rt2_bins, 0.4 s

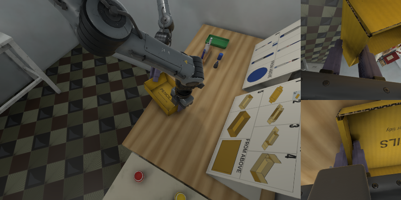R 453 -83 818, 0 0 -100, -91 42 0, 11. L 262 2 839, 14 -71 -69, 76 -36 53, 31. Base. Camera 530 -448 1445, -30 45 -84, 86 50 -4

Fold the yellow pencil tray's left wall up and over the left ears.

0 128 128 128 128 128 128 230 128 124 125 130 186 119 198 128 128 128
